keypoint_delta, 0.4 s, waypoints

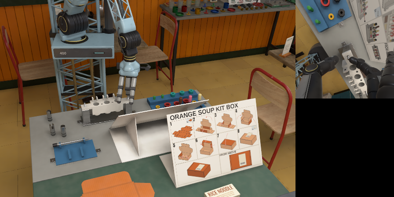R -64 841 1349, 1 100 1, -15 1 -99, 29, tips 0 -29 175, 30 122 160, 0 23 176, -30 122 160. Base. Camera 1786, 2 55 83, 100 -3 0

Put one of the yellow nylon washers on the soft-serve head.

R577508523509501485490501515t500502501i500503497m500501502r500503497 B500500500
